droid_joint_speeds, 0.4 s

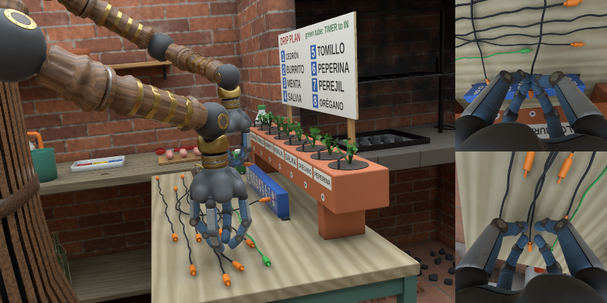R joints 79 55 -121 97 49 -69 61, 513 -387 42, 0 0 -100, 91 -42 0, 26, tips 0 -22 179, 23 0 179, 0 23 179, -23 0 179. L joints 28 60 -105 86 59 -75 15, 636 39 125, 1 0 -100, -62 78 -1, 4, tips 0 11 177, 12 1 177, 1 -13 177, -12 0 177. Torso joints 643. Base. Camera 402 -1271 434, 15 97 -20, 98 -17 -9

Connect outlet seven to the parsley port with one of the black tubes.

[0.00, 0.00, 0.00, 0.00, -0.01, 0.00, 0.01, 0.87, 0.000, 0.000, 0.000, 0.000, 0.000, 0.000, 0.000, 0.000, 0.000, 0.000, 0.000, 0.000, -0.51, -0.01, 0.24, -0.29, -0.06, -0.02, 0.41, 1.00, 0.000, -0.008, -0.008, -0.013, 0.000, -0.013, 0.000, 0.013, -0.013, 0.011, 0.000, -0.013, 0.003, 0.000, 0.000, 0.000]
